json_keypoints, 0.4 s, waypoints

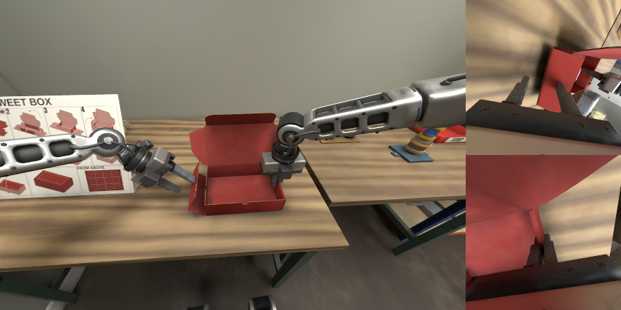R 414 -180 27, 2 -1 -100, -3 -100 1, 6. L 419 104 60, -3 -65 -76, -3 -76 65, 56. Base. Head -6 42. Camera 120 -9 429, 74 -8 -67, -11 -99 0
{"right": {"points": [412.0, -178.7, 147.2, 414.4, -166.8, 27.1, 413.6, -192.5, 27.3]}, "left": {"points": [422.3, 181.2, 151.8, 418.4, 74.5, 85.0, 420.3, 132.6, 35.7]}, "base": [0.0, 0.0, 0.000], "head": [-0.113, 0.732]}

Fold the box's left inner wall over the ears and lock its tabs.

{"right": {"points": [413.8, -180.0, 127.6, 414.1, -168.9, 7.7, 413.6, -188.9, 7.5]}, "left": {"points": [423.5, 143.0, 149.6, 419.4, 37.3, 82.3, 421.0, 91.9, 35.2]}, "base": [-0.3, 0.1, 0.000], "head": [-0.112, 0.731]}
